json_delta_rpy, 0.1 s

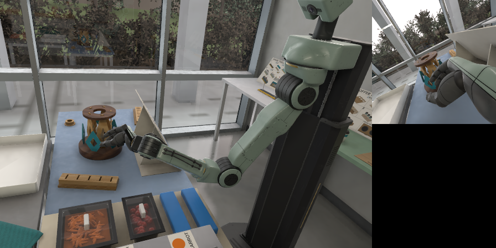R 646 -421 932, 66 -59 -46, -64 -76 6, 32, tips 19 31 149, 31 82 150, 8 82 150, -13 49 80. Base. Camera 917 479 1486, -54 -72 -44, -83 55 11

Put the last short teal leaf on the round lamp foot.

{"arm": {"position": {"x": 0.8, "y": 5.0, "z": 1.7}, "grip": 0.36}}
